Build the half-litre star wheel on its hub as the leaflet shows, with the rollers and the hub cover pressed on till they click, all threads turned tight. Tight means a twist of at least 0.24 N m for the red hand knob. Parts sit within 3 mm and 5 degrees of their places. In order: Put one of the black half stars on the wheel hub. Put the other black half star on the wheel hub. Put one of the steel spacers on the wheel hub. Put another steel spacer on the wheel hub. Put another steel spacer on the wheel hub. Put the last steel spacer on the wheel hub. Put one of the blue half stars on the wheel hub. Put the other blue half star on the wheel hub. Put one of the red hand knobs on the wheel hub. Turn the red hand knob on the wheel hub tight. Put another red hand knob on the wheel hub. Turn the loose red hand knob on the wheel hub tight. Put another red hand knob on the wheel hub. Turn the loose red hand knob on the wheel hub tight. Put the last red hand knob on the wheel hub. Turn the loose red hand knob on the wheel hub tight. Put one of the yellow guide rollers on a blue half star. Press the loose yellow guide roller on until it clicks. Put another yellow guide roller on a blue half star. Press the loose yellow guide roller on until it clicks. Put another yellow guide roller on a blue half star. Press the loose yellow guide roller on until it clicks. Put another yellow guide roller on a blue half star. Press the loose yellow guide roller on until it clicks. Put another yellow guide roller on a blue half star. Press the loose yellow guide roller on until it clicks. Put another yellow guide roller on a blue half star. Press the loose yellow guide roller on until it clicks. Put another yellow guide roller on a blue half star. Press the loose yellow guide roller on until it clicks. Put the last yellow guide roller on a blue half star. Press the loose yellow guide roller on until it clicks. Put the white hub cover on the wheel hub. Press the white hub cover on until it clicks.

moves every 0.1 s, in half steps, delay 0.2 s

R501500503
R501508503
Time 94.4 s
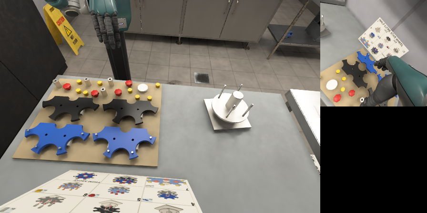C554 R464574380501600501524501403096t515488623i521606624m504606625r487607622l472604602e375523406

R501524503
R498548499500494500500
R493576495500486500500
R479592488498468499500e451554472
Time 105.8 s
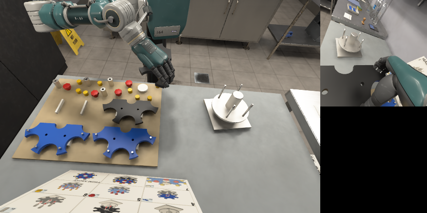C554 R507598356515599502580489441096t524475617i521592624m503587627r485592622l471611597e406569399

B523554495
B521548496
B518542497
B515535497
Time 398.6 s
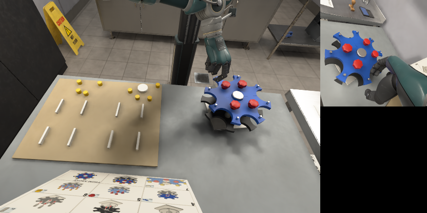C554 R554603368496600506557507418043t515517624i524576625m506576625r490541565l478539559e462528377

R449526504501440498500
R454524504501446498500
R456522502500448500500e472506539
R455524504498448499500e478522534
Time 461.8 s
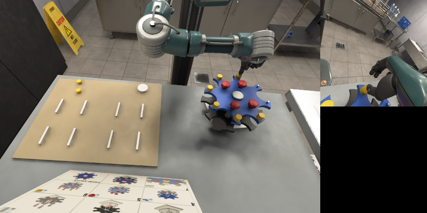C554 R594611384507599509563488577026t515529624i523569626m507570625r490540566l478539559e499565364

R446426501501516498500t500498500
R416424502498526499500t501505498
R392426503497534501500t502507498
R382428502499538502500e360446562
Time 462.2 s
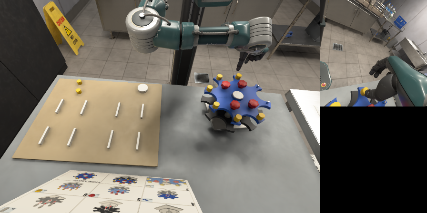C554 R587600383509599509568487572037t514518626i523569626m507570625r490540566l478539559e492560365

R380434501501540503500e361446582
R384440500501538503500e371448596
R401454501499532502500
R423472500499526504500
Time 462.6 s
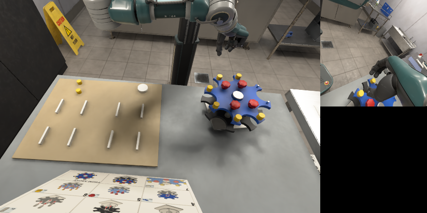C554 R562586383510599506585488551031t515524624i523569626m507570625r490540566l478539559e463550377

R452496501501516503500
R478514500501508503500
R496516500
hold
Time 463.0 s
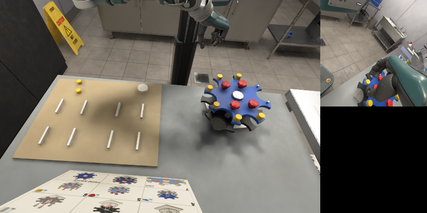C554 R548581383510599504593489536031t515524624i523569626m507570625r490540566l478539559e447544394

hold
R500500504
hold
Re498518506
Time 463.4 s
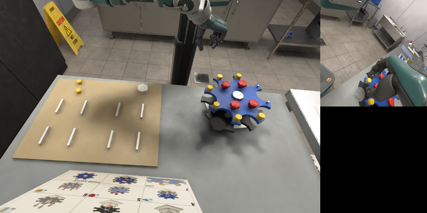C554 R547583383509599504593490536031t515524624i523569626m507570625r490540566l478539559e446544395

R504500501e503534503
Re506540502
R503500503500500500500e507546505
Re509550505
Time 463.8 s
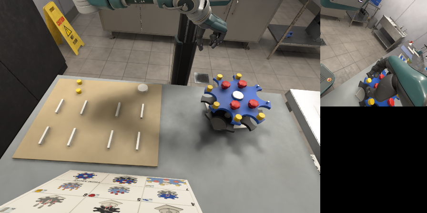C554 R547583383509599504593490536031t515524624i523569626m507570625r490540566l478539559e447549395

Re510552506
Re513554505
Re517558506
R502500501500500500500e523562507
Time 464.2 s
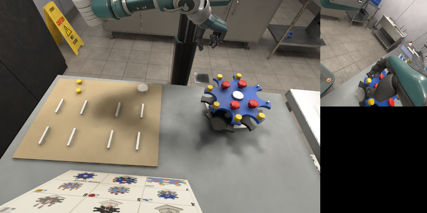C554 R547583383510599504593490536031t515524624i523569626m507570625r490540566l478539559e448557395

Re528566506
R503500503e534570507
Re543572506
Re536556505
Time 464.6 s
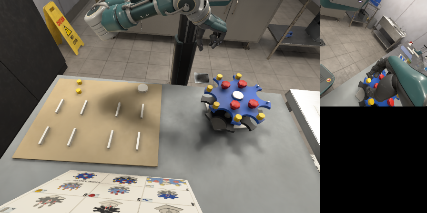C554 R547583383510599504593489536031t515524624i523569626m507570625r490540566l478539559e453570396

hold
hold
hold
R495490502500502500500t500496500i500504500m500504500
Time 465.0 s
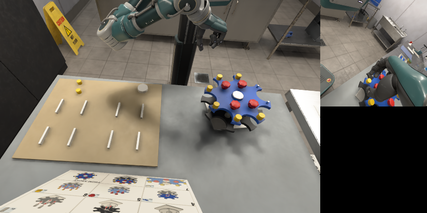C554 R547583383510599504593490536031t515524624i523569626m507570625r490540566l478539559e460581397

R484486502500506500500t500494500i500507500m500506500
R459494501499514502500m500506500
R433510502499522502500
R422520502499526502500e418460601
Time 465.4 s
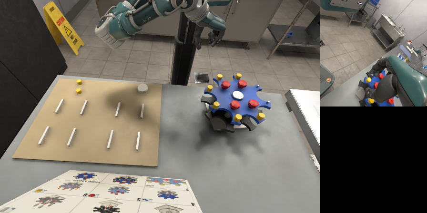C554 R545581383510599504594490533040t515520624i523574626m507574625r490540566l478539559e459580398

R424524503499524502500e436472604
R427526500499524502500e456486603
R425528499501526503500e474504608
R421530500501528503500e495528607
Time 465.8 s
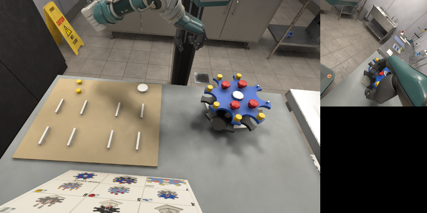C554 R529585383509600501598491517043t515518624i523576626m507576625r490540566l478539559e444573416

R416532500499528502500
R403538501501532503500
R386546501500538504500
R375552503502542505500
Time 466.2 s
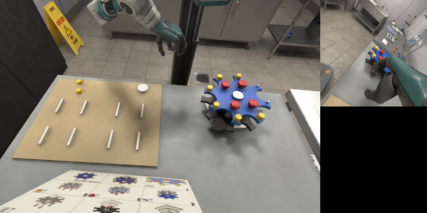C554 R512591382509600500600491498043t515518624i523576626m507576625r490540566l478539559e442578437

R373554502502542505500
R373554501502542505500
R373554501501542503500
R374554499501542503500
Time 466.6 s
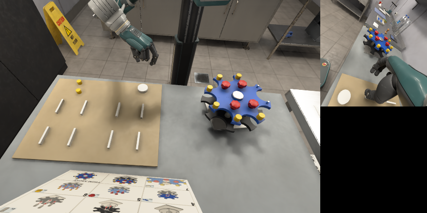C554 R486602382506600498595494469043t515518624i523576626m507576625r490540566l478539559e450587458

R374556499503542503500
R374556499503542503500
R375556497503542503500
R377558498503542503500
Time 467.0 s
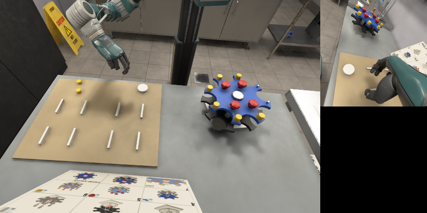C554 R459612381504600498582496442043t515518624i523576626m507576625r490540566l478539559e455590468

R377558498503542503500
R377558496503540503500
R380560495503540503500
R390560496501538503500
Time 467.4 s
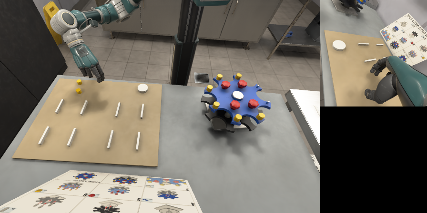C554 R432623381502600499561498421043t515518624i523576626m507576625r490540566l478539559e455590468

R407556496501532503500
R437550497502524501500
R467540496502514501500
R490528498
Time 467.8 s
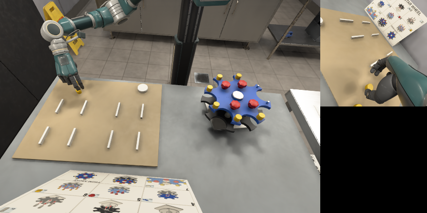C554 R409634380500600500540500408043t515518624i523576626m507576625r490540566l478539559e453590461

hold
R504504500
hold
hold
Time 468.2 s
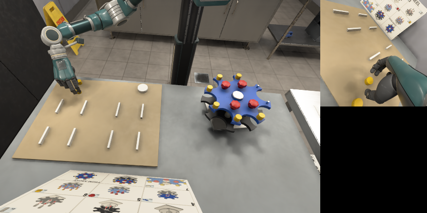C554 R406639380500600500536500407043t515518624i523576626m507576625r490540566l478539559e453591459

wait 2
R505498498
hold
R503498499
hold
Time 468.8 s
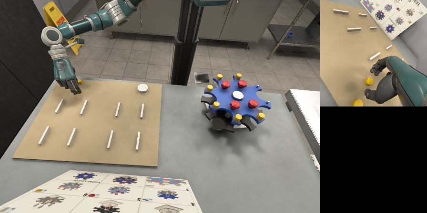C554 R407639380500600500536500407043t515518624i523576626m507576625r490540566l478539559e453591458

hold
R502510494t500504500i500496500m500497500
R503520493t500506500i500494500m500495500
R503522493
R503518497t500504500i500494500m500495500
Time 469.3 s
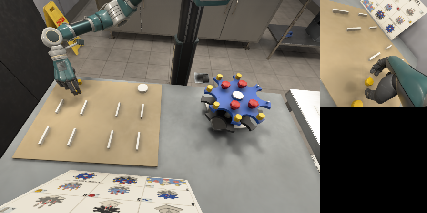C554 R407641379500600500536500407040t515520624i523574626m507575625r490540566l478539559e453591458

R502510501t500504500i500494500m500495500
Rt500504500i500494500m500495500
R502500501t500504500i500494500m500495500
Rt500504500i500494500m500495500
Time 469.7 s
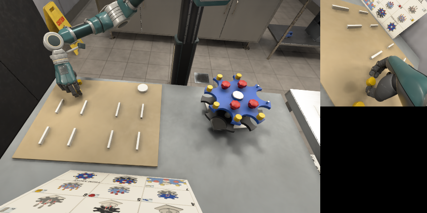C554 R406644379500600500536500407027t515525624i523567626m507568625r490540566l478539559e453592456

Rt500504500i500494500m500495500
Rt500505500i500494500m500495500
Rt499500500i500499500m500495500
R504496501t500499500m500495500
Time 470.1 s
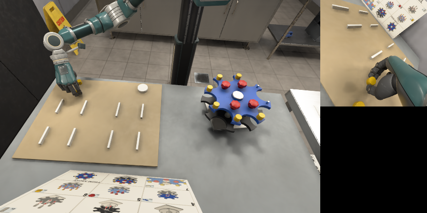C554 R406644378500600500536500407017t515529625i524561626m506562625r490540566l478539559e453592456

R504484501t500506498i499495498m500499499
R506468500t501513497i499492498m500498498r500500498l501501498
R525450497500496500500t501514496r500500497
R554442493500492500500m499496498l501501497
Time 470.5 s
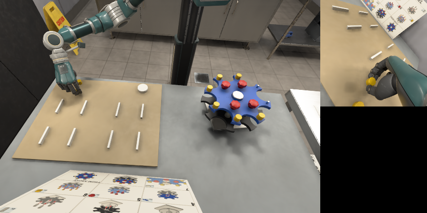C554 R407641378500600500536500407015t514529624i524559626m507560625r490540565l479539559e453591457

R591444486500486500500t502511497m499495498r500500497
R617452481500482500500r500500497l500500498
R633460476500480500500t503512497i498492497m500494498r500500497l500500498
R638464476500478500500t503513497r500500497l500500498
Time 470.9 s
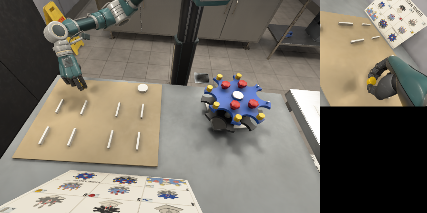C554 R420631376500600500543500410014t514531624i524559626m506561625r490540562l479540556e454591461

R640468477500478500500t503515496i498491497m500493497l500501498
R640470475501478498500r500501497l500501498
R640470475501478498500l500501498
R640470475499478497500l500501498
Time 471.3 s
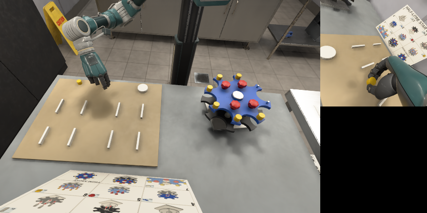C554 R448624372499600500556501417014t515531624i524558626m506560625r490540559l479541553e458594465

R642472475498478499500r499501499
R642474475500478500500
R642474475500478500500
R640474475501478498500r500501499
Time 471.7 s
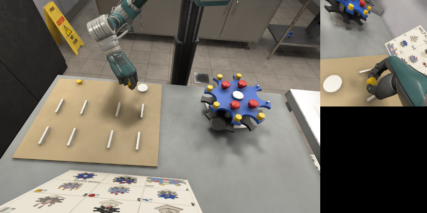C554 R477619367499600500568501427013t515531624i524558626m506560625r490542557l478542551e458596460

R642474475499478497500
R642474475499478497500
R643474474498478499500e523516389
R643476474500478500500e544522380
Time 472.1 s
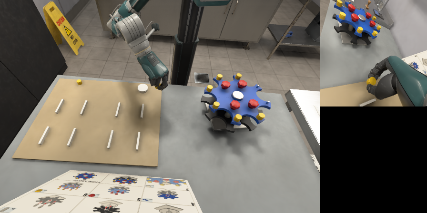C554 R506614362500600500579500438013t515531624i524558626m506560625r490542556l478542551e456596445

R645476474500478500500e565526381
R644476476498478499500e582524386
R643476478498478499500e595518393
R643476480499478497500e603512400
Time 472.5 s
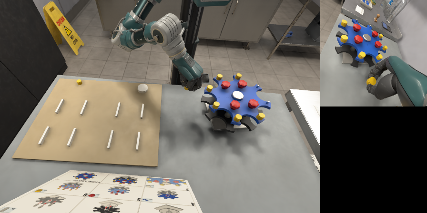C554 R539609356499600500588501453013t515531624i524558626m506560625r490542556l478542551e470602415

R643476480501478498500e608502409
R643480480500478500500e611494416
R643480480498478499500e613484428
R643482480498478499500e612480438
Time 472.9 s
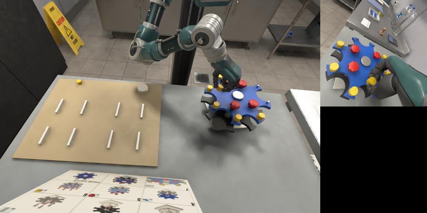C554 R565605352500600501594501466013t515531624i524558626m506560625r490542556l478542551e486603400

R643486480498478499500e594460433
R636494481498480499500e567438427
R613506484499484497500e543434437
R587518486499488497500e538456461
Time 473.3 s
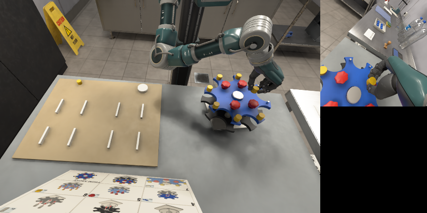C554 R594602347499600500598501481013t515531624i524558626m506560625r490542556l478542551e509598385

R552528492499492497500e526486489
R522532498
R504522501501500498500
R499510502
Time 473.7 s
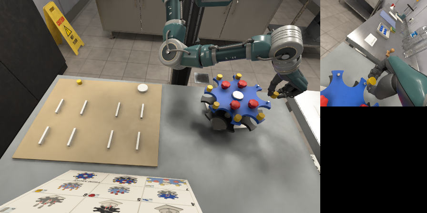C554 R610606344499600500599501489013t515531624i524558626m506560625r490542556l478542551e518588376

hold
hold
hold
hold
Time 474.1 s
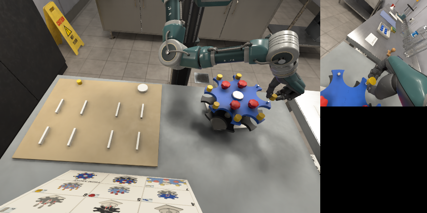C554 R610608344500600500599500489013t515531624i524558626m506560625r490542556l478542551e518589377

R500498504
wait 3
R501508503
R500516504
R500518504
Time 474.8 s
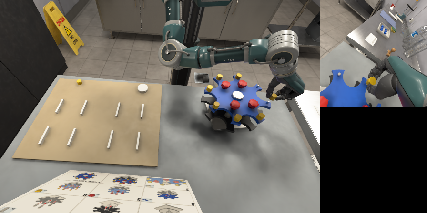C554 R610608344500600500599500489013t515531624i524558626m506560625r490542556l478542551e518589377

R501512503
R501510503
R501510503
R501510503
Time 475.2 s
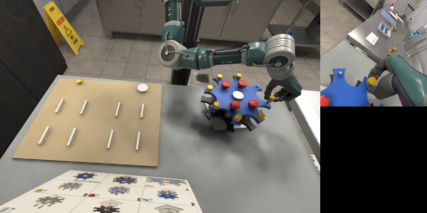C554 R609611344500600500599500489013t515531624i524558626m506560625r490542556l478542551e517591378

R501512503
R501512503
R501514503
R501512503t503515495i498490496m499495498r500501500
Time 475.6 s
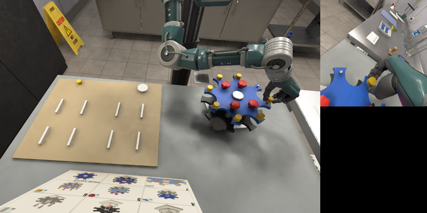C554 R609613345500600500599500489013t515531624i524558626m506560625r490542556l478542551e517591378

R501508503
hold
hold
hold
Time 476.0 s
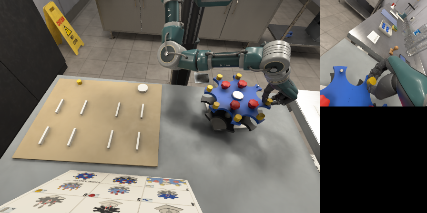C554 R610616344500600500599500489013t515531624i523558626m506560625r490543556l478542551e517592379

Rt502507498i499495498m500497499
R500498504t500500501i500499500m500499500
R500496504t500499500i500501500m500501500
R501496503t500499500i500502500m500502500
R501486503t500498499m500502499
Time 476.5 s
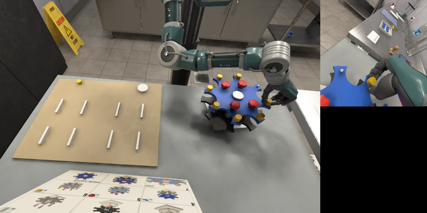C554 R610616344500600500599500489015t515530624i523559626m506561625r490543556l478542551e517592379

R501476503t500497500i500503500m500503500
R508470501498500495500t500493500i500510500m500507500r500498503l500499503
R515472499498500489500t500496500r500499503
R524482499498500482500r500498507l501498506
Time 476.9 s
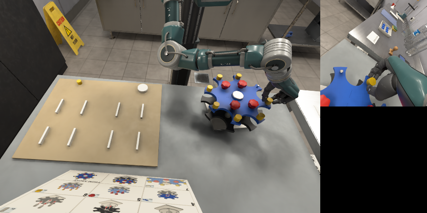C554 R609613345500600500599500489020t515528624i523561626m506563625r490543556l478542551e517591378

R527494497497500480500i500502500r500499505l500499503
R520508499498500484500m501501500r500500504l500500503
R508514501r500500502l500500502
R501522503r500500502
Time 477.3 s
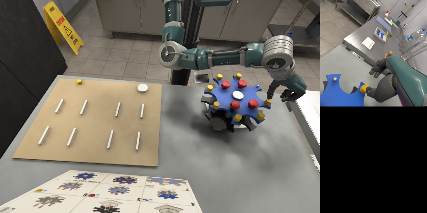C554 R614609344511599499599489489031t515524624i523570626m506570625r490541563l478540556e518592379

R501528503
R502540501r500499501l501500501
R504548501t500498501r500499501
R504550501
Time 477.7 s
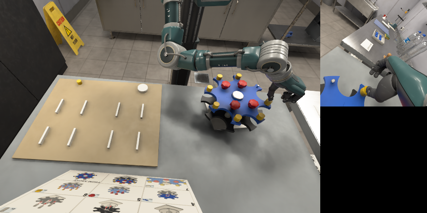C554 R615611344515599498598485489030t515525624i523570626m507570625r490541565l478540558e517594381

Rl500499501
Rt501495503
hold
R504546500t501494503
